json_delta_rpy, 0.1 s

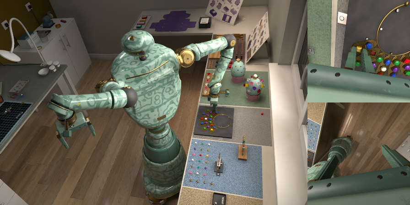R 362 -448 585, 0 0 -100, 0 -100 0, 110. L 94 421 43, 0 0 -100, 76 -66 0, 14. Base. Camera 1184 -343 1397, -70 21 -68, 43 89 -16

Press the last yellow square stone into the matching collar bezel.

{"left": {"position": {"x": 0.2, "y": -0.2, "z": -0.6}, "grip": 0.00}}
